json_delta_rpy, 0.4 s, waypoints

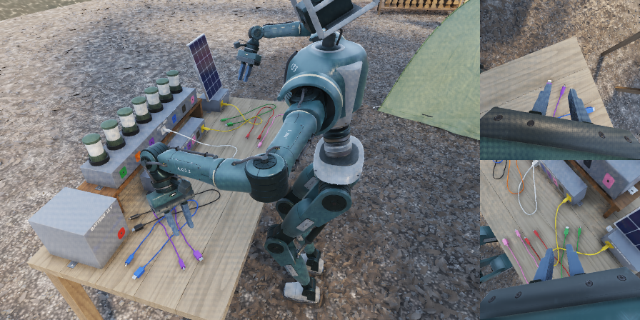R 417 -310 227, 20 43 -88, 91 -42 0, 25. L 324 542 161, -31 22 -93, 59 81 0, 34. Base. Camera -26 1021 813, 27 -75 -61, -95 -31 -5

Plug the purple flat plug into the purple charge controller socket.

{"right": {"position": {"x": 0.0, "y": -0.2, "z": -0.1}}, "left": {"position": {"x": 0.0, "y": 0.1, "z": 0.0}}, "base": {"forward": -0.1, "left": -34.5, "turn_left": 0.0}}
